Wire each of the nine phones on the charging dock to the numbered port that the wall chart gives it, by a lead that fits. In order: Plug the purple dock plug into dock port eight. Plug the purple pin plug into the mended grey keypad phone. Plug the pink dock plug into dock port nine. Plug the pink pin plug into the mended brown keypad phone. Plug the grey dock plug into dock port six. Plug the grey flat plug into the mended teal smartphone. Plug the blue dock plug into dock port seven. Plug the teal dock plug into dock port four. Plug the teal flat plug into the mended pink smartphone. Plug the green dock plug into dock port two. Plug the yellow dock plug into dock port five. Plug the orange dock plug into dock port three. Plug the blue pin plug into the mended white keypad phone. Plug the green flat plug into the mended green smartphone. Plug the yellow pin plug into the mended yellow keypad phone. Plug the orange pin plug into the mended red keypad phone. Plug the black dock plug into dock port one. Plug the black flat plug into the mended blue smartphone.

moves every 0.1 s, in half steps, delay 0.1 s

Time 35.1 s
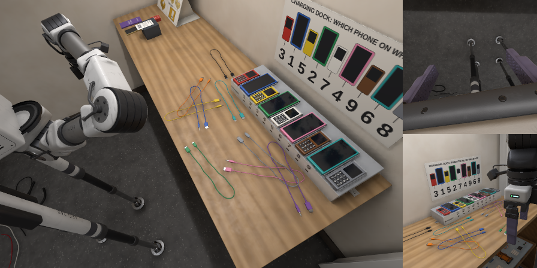C556 R391621390499600501564501423110e446576319

hold
B504500497
B515502489
B530503478
B545504467
B556504459
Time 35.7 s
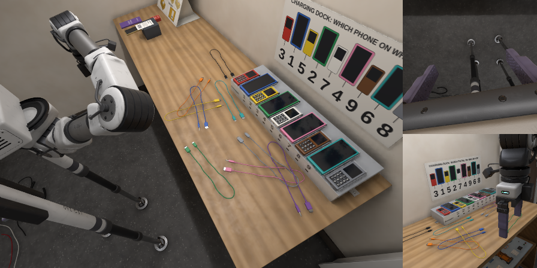C556 R400621393500600501561501421110e450576319

B562505454
B563505453
B560504455
B554504460
B543503468
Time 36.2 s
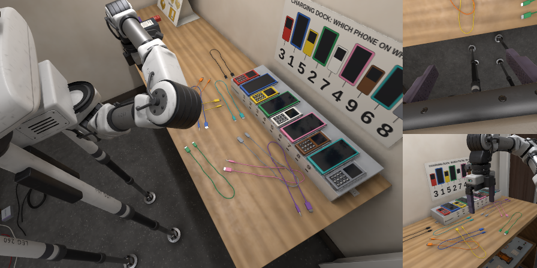C556 R441622400499600501547501411110e480576319

B528502479
B512501490
hold
hold
hold
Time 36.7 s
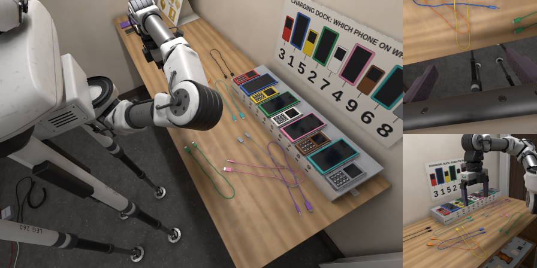C556 R450621400500600501543501410110e486576318

hold
hold
hold
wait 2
R501500502503504503500
R502502507507508506500
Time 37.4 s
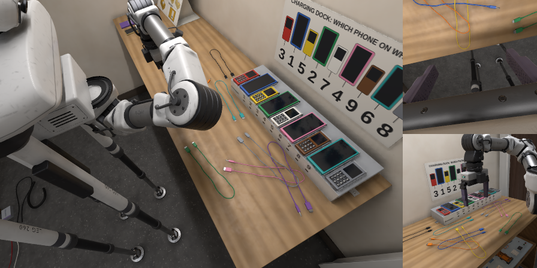C556 R450621400500600501543501410110e486576318

R503502511509512511500e496510484
R504502516511516514500e495510480
R507500519514520517500e495516474
R510498524520524518500e495524467
R515496527522530523500e493530460
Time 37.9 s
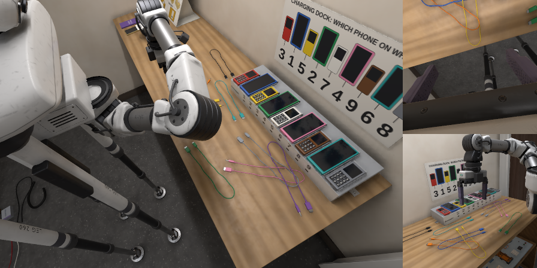C556 R451622404489599511530514406110e485579313

R522492531526534526500e490534455
R530488534529538529500e485538450
R537482536533542530500e480540446
R550476535536548533500e477546443
R563468533539552536500e472550440
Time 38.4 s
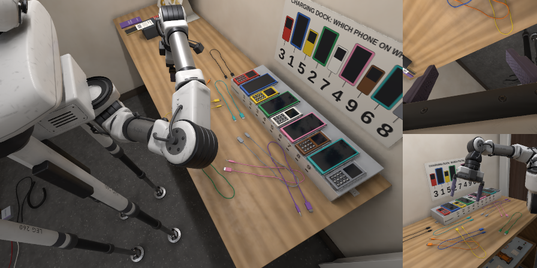C556 R459618412475588541491540409110e482588302

R580460527543556539500e465552436
R597454518547560541500e458558436
R616446502551562540500e451564434
R636442485555566541500e442564433
R651438461558570544500e434566435
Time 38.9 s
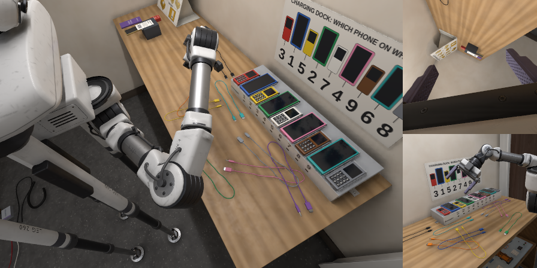C556 R483607416482553583435557449110e473602286

R666438431562572543500e428570440
R676442397565574542500
R680446361569576541500
R676452332574576538500
R664456316576572532500
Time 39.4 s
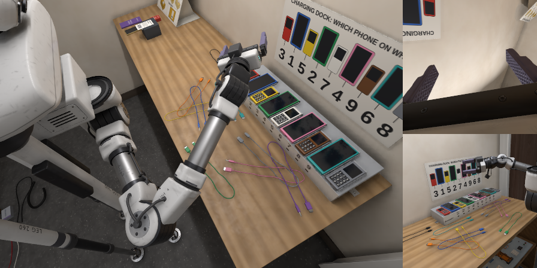C556 R526592391532501595410531530110e454620271

R650458314575566528500
R635462323574560524500
R624468330573558521500
R616478332572556519500e506500502
R605494324572556519500e515502506
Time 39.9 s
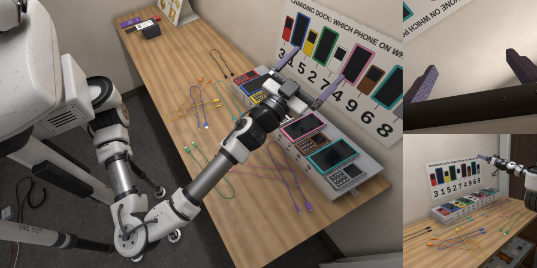C556 R562583345579464550440475576110e443630268

R591518316570558518500e520504510
R574538309568562518500e517500507
R554558305566564517500e517500507
R533576308564566516500e517498507
R510590315560568517500e520500510
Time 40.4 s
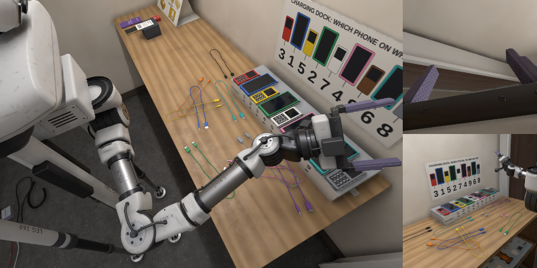C556 R580592296592467481486424564110e447632269

R484604325558570517500e520500510
R463616339556572516500e522500511
R446626355561574513500e526494512
R444630386573570507500e533484514
R457618427583562493500e541468516
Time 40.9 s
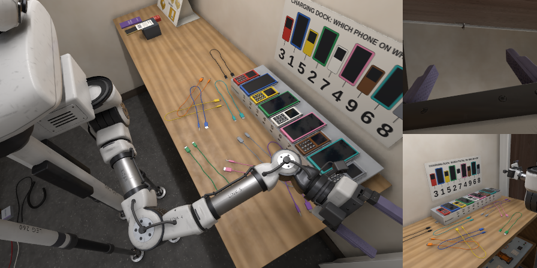C556 R572621254562505422523403512110e450632271

R479594473585552479500e544462519
R495570503582546470500e544454519
R500554521574544467500e539452517
R499544531570546468500e536458519
R498534541567548471500e534458520
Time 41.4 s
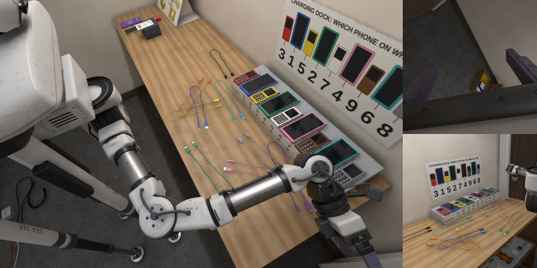C556 R568642250533552421492419442110e460623275

R497526545562552474500e531458522
R496520551557552477500e529464521
R496512557554552480500
R495504559551552483500
R493502560548552487500
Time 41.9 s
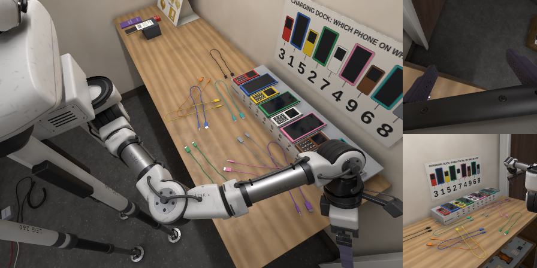C556 R567647262517582445446461425110e468615281

R495496561543550489500
R497488562538546492500
R497486560535544495500
R498482558532540497500
R496482555530538498500
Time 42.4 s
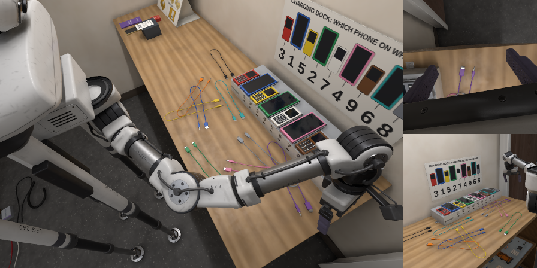C556 R566645278506596472416490447110e476617288

R498478551527534500500
R497480545525530501500
R498480541520526502500
R498482535516522501500
R500484529514518502500
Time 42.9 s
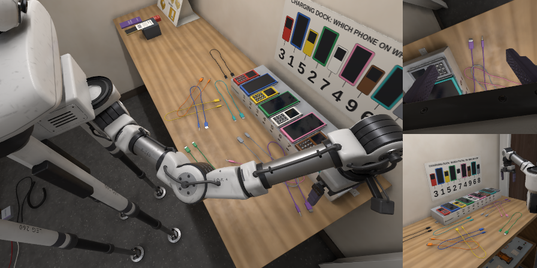C556 R565639291501600493404499472110e481616294

R498486522512514501500
R499490518508510502500
R499494512506506502500
Re483442480
R500498500e458368467
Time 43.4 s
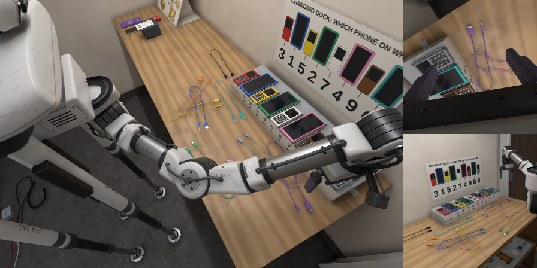C556 R565637295500600500402500480110e482615295

hold
hold
hold
R502530501500500500460
R500562500500500500460
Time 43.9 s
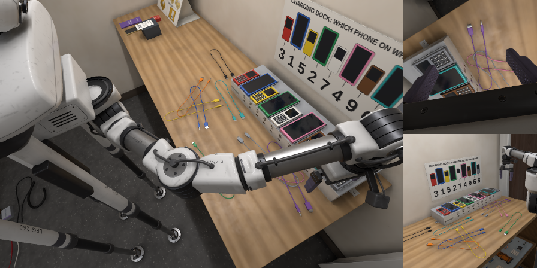C556 R565637295500600500402500480110e477598291

R500602500500500500460
R500622500
R499630502501500498460e490564483
R500622500502500499460
R500600500502500501460
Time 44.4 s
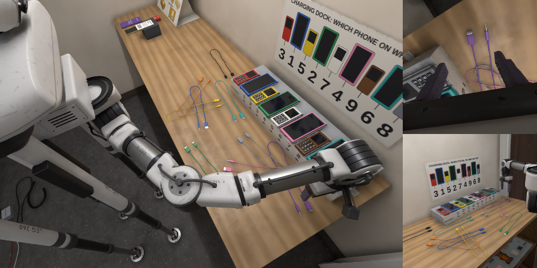C556 R565665295500600500402500480069e475612288

R500572500500500500465
R499536502
R500512500
hold
hold
R496512491500504500500
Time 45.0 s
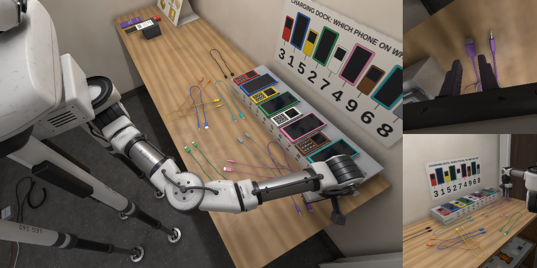C556 R565677295500600500402500480027e475620287

R495526482500506500500
R496534484
R500530494e498508499
R500522500
R500512500
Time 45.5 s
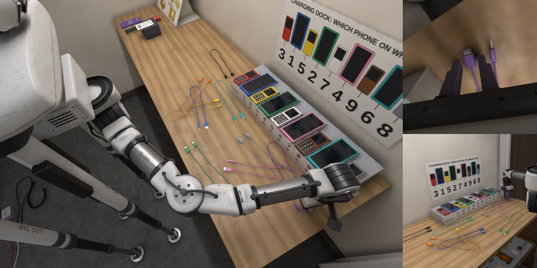C556 R564684292500600500401500483027e474623287

hold
R500502500
R500500500500500500473
hold
hold
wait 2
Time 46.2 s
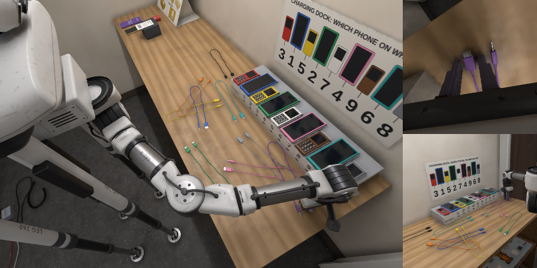C556 R565685292500600500401500483027e474623287

hold
hold
hold
R499474502500496500500
R496448505500488500500
R489440522500462500500
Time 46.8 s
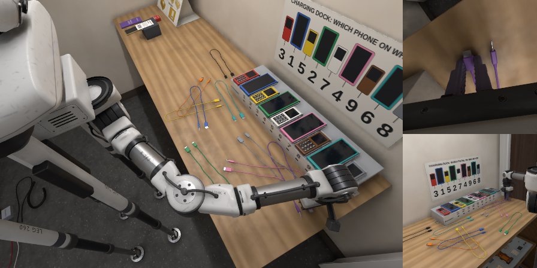C556 R564683293500600500402500482015e474622287

R481454538500434500500e487474486
R475476549500416500500e489486486
R475490551500410500500e491494489
R474500553499408502500e492502493
R474500553499408502500e492502493
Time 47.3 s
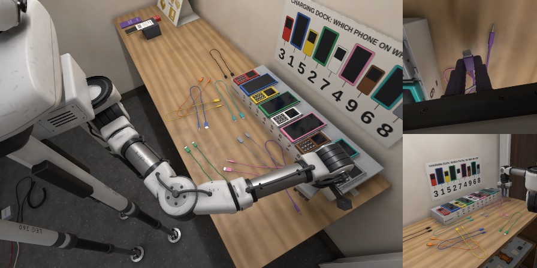C556 R560673302500600500426501432015e471618284

R476500553500410500500e493500494
R476502553500410500500e493498494
R476498553500410500500e497494497
R476500553499410502500e503500503
R487508559501420502500e508502509
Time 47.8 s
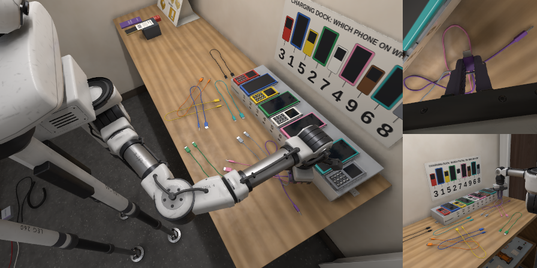C556 R554674315500600500498500400015e470617282

R501520563502434501500
R517528551500460500500
R528524533500484500500
R521518514
hold
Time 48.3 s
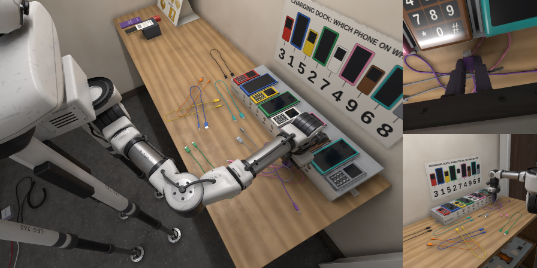C556 R555678328499600500544500410015e475620287

hold
R500500500
hold
hold
hold
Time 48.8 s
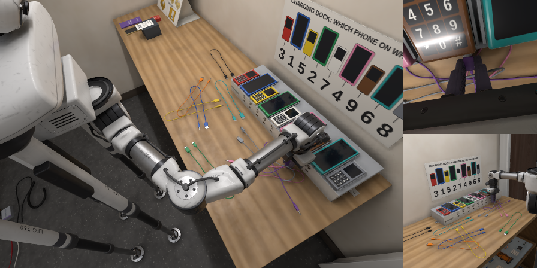C556 R556679329500600500544500410015e476620288

hold
hold
hold
R512500503
R522500509
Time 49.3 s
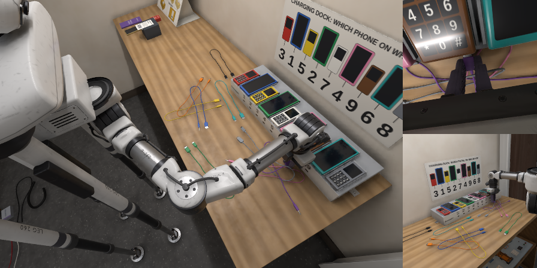C556 R556679329500600500544500410015e476620288

R526500512
R520500510
R519500507
R520500510
R519500507
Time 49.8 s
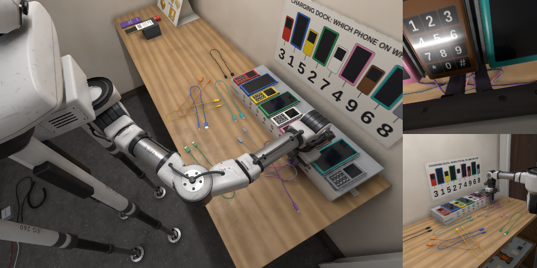C556 R560679331498600500544501410015e480621292

R511500505
R504500501
R500500500
R498500499
hold
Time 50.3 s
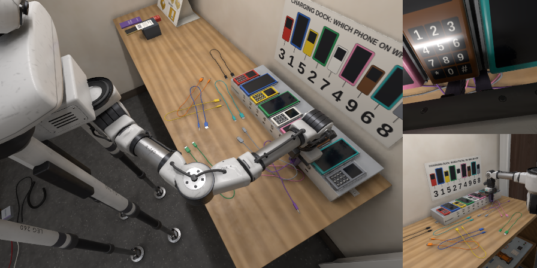C556 R562679331499600500544501410015e480621293

hold
R498498499500500500512
hold
hold
hold
R501496498
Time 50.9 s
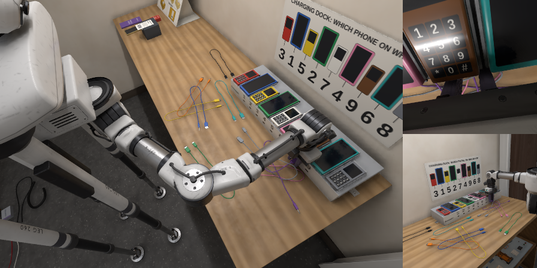C556 R561679331500600500544500410027e480621293

R495480494e497482495
R489460486500504500500
R487460465500524500500
R489476445500546500492
R493490438500566500500
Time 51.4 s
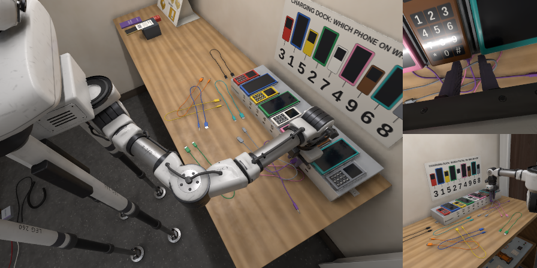C556 R559672326500600500534500406027e476617289

R494496440500578500500e478494477
R494500440500586500500e481494480
R496500441500588500500e482500482
R496500441500588500500e484504485
R496502443500586500500e484500485
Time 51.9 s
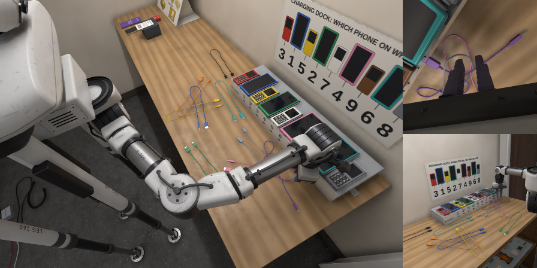C556 R558671312500600500471500404019e472617284

R494500442500586500500e486500485
R494502442500586500500e484500485
R495504438500586500500
R496512441500582500500
R498520456500560500500
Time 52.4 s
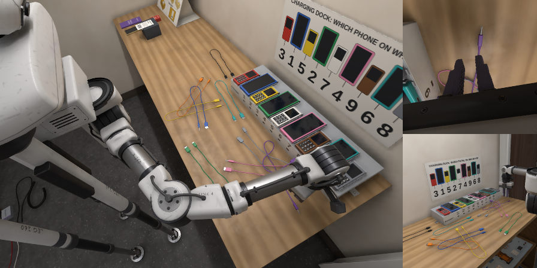C556 R557672297500600500413500451019e468617281

R497532474500534500500
R499526489500514500500
hold
hold
hold
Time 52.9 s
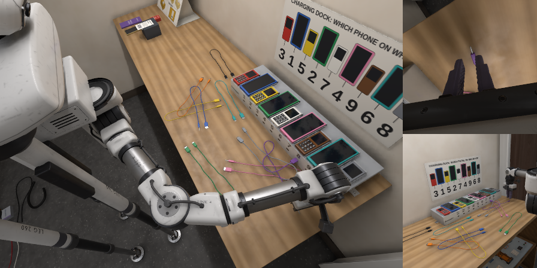C556 R556677291500600500402500479019e467620280

R491514508500490500500
R484526512500480500500e488510492
R486534511500484500500e490508493
R494530505e496512499
R498526501e500512500
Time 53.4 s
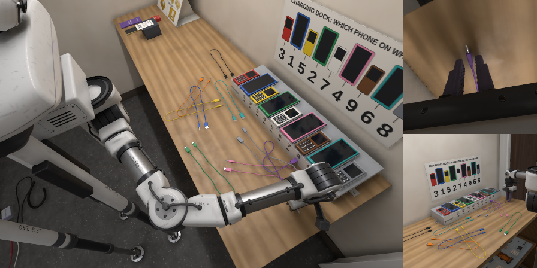C556 R554682293500600500405500470019e465621279

R502510501e499506502
R501506498e500502500
hold
hold
R500500500500500500481
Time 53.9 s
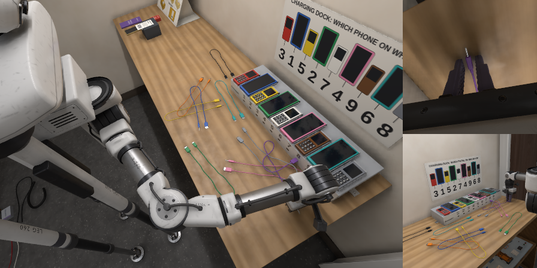C556 R554685293500600500405500470019e465623279

hold
hold
hold
hold
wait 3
R500474500500490500500
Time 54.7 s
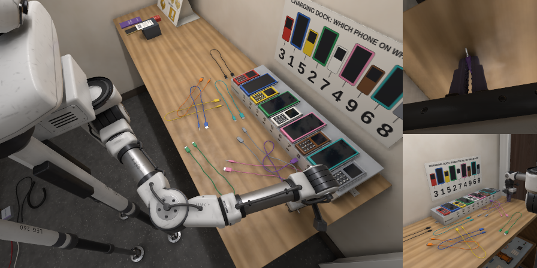C556 R554685293500600500405500470007e465623279

R500448500500478500500
R504438501500450500500
R506450502500424500500e507474504
R512460503500410500500e512472508
R513464504498408499500e514472508
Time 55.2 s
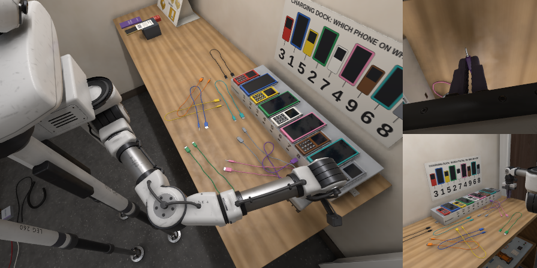C556 R555674293500600500419500441007e465619279

R517468507498406499500e519480512
R522466509500406500500e522484517
R524470509499408502500
R528476510498408499500
R537482515498408499500e532486532
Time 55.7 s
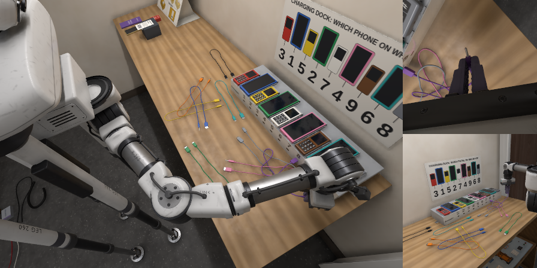C556 R560665295500600500495500400007e472613284

R544490519500416500500e542484543
R548506522500446500500
R543518519498478499500
R526516512
hold
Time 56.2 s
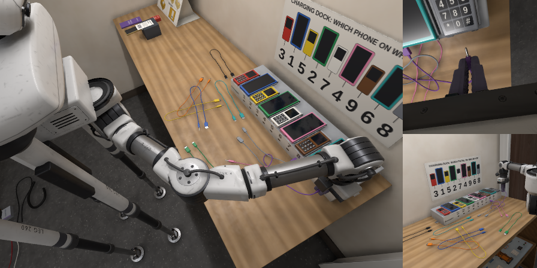C556 R570665299499600500543500410007e480612293

R502500501501500498500
R501500498
hold
hold
hold
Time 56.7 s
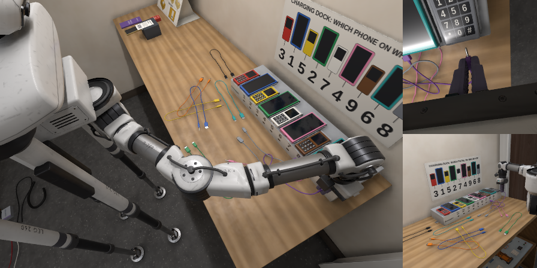C556 R571666300500600500543500410007e481612294

hold
R505500504
R510500507
R514500510
R516500509
R522500511
R526500512
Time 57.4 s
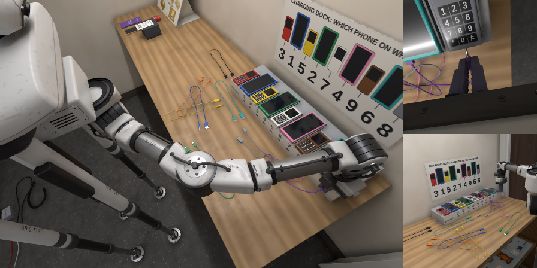C556 R574666301500600500543500410007e484613297

R522500511
R513500506
R502500501
R496500499
hold
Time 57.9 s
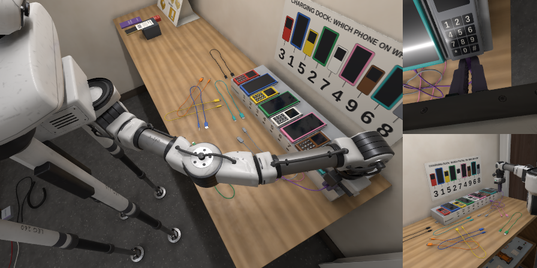C556 R576666302499600500543500410007e487613302

R497498497
hold
hold
R499498498499502502512
hold
R499498498500500500500
